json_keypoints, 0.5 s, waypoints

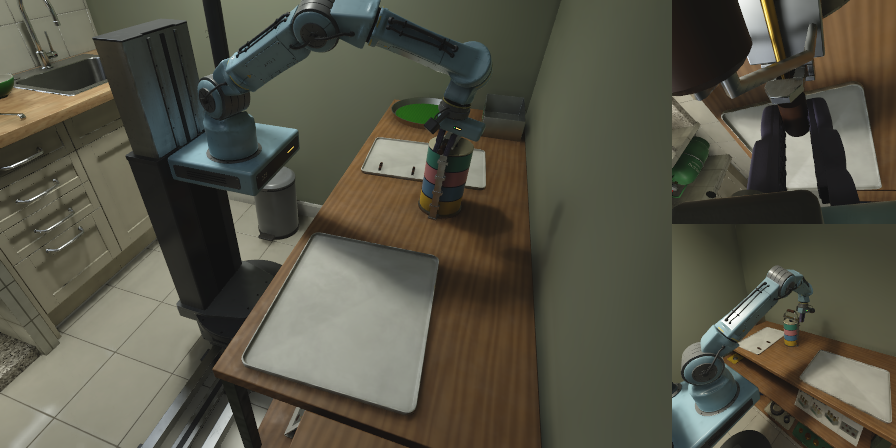R 669 -28 232, -17 2 -98, 97 -15 -17, 14. Camera 725 -915 659, -27 74 -61, 94 34 0
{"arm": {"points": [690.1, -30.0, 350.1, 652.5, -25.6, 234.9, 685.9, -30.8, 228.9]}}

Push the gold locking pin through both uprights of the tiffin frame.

{"arm": {"points": [643.3, -21.1, 346.7, 657.3, -23.5, 227.2, 676.7, -26.4, 231.1]}}
